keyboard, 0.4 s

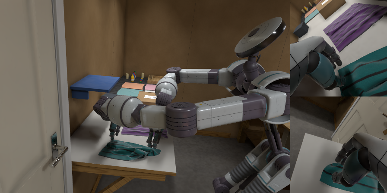R 103 607 1002, -1 100 0, -45 -1 -89, 32, tips 21 32 153, 30 84 155, 6 85 154. L -142 614 1080, 0 100 0, -20 0 -98, 32, tips 21 -32 154, 30 -84 155, 6 -84 154. Base. Camera 1509, 2 32 95, 100 -7 0

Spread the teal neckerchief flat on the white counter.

R> s1 L> x1
